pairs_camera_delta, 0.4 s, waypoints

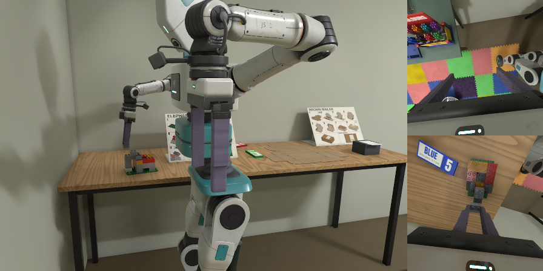R -394 39 1425, -14 98 15, 40 19 -90, 31. L 6 64 515, -1 98 20, -26 -19 95, 128. Base. Camera 1257, 1 -98 -20

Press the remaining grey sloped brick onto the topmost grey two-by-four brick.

R: position x=+7 y=+11 z=-3 rotation rx=-0.2 ry=-0.9 rz=-0.5 grip=-31 | L: position x=+0 y=+0 z=+0 | base forward=+0 left=+0 turn_left=+0.0
